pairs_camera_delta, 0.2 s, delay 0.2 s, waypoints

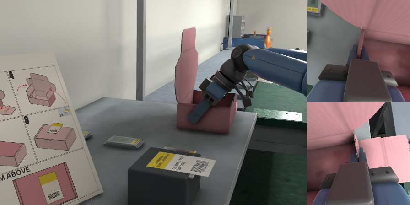R 183 1 1323, -63 68 37, 29 -23 93, 7. L 120 44 1104, -59 76 29, 29 -13 95, 15. Base. Camera 358, 2 -97 -25

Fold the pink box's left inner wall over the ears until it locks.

R: position x=+1 y=+8 z=+2 rotation rx=-0.7 ry=-0.1 rz=+0.0 grip=-2 | L: position x=+0 y=+1 z=+2 rotation rx=+5.2 ry=+0.3 rz=-1.8 grip=-7 | base forward=+0 left=+0 turn_left=+0.0
